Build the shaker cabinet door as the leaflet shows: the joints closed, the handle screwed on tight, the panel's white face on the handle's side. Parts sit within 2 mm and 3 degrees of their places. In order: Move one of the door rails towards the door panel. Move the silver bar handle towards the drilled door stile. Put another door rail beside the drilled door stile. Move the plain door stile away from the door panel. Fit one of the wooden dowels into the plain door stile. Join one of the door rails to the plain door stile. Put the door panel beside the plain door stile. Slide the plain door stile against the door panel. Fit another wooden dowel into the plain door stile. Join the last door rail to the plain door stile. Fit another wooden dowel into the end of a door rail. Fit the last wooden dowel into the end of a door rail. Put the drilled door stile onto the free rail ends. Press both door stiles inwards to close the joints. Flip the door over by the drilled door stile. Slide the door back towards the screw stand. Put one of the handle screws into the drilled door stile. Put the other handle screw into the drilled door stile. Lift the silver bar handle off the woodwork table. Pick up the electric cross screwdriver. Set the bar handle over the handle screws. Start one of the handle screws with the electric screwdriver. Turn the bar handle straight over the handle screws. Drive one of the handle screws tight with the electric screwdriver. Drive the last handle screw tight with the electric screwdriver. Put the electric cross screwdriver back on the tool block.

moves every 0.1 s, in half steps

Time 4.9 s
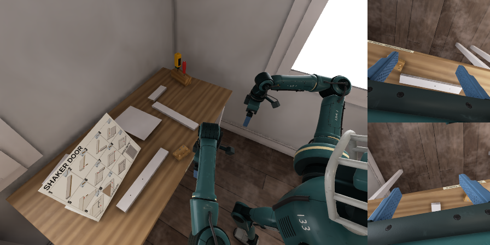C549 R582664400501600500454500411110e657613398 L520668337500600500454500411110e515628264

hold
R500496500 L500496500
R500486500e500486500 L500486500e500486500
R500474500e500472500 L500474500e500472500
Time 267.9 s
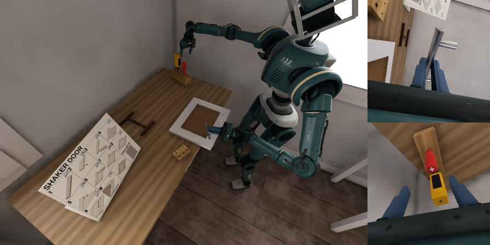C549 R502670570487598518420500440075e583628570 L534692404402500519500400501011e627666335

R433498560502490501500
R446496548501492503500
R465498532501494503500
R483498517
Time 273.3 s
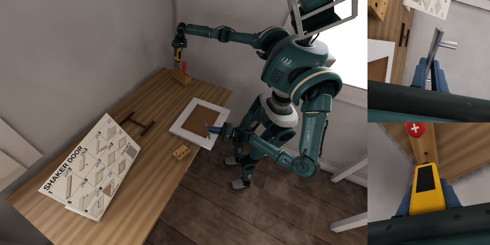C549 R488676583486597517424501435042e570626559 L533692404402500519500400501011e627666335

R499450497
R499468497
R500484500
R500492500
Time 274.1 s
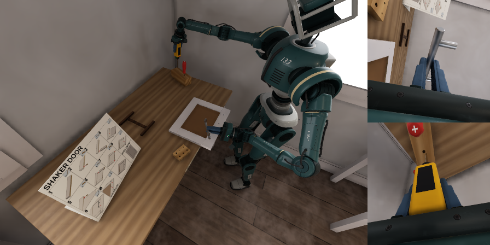C549 R486669579484597516429500429042e569624558 L534692404402500519500400501011e627666335

R470498408500456500500
R482498406498454499500
R501498394498446499500
R517500380500438500500
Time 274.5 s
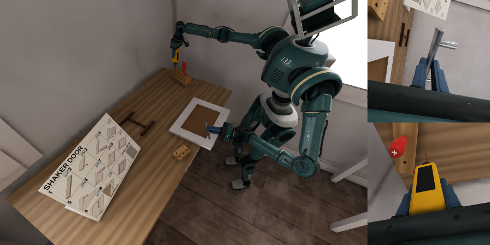C549 R484669557480598509460500409042e568627557 L533692404402500519500400501011e627666335

R528500374500436500500e519512518
R533502371498434499500
R535502372498434499500
R536502370498434499500
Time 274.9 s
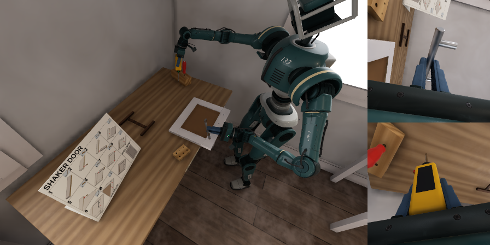C549 R491670530478597499506500400042e571630559 L534692404402500519500400501011e627666335

R536500370498434499500
R536500368498432499500
R537502371500432500500
R539502372500434500500e473506464
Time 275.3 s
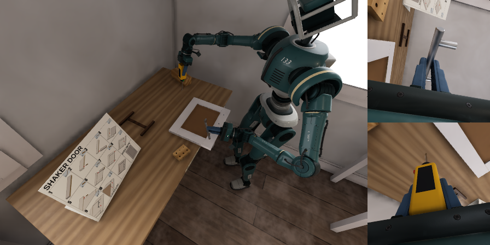C549 R498670503481598488553500415042e568633554 L534692404402500519500400501011e627666335

R539502372500436500500e469504457
R537500371498434499500e466508447
R537500371498434499500e465506440
R539502374500434500500
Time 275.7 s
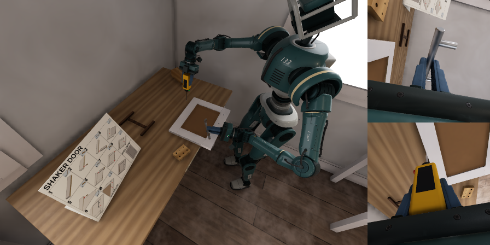C549 R506671476489597480586499450042e561634544 L534692404402500519500400501011e627666335

R539500374500434500500
R537502379500438500500
R529500404498450499500
R521500439500468500500
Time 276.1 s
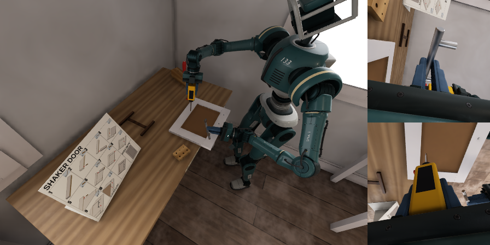C549 R513672453498598478599499488042e554635528 L534692404402500519500400501011e627666335

R510498472499484502500
hold
hold
hold
hold
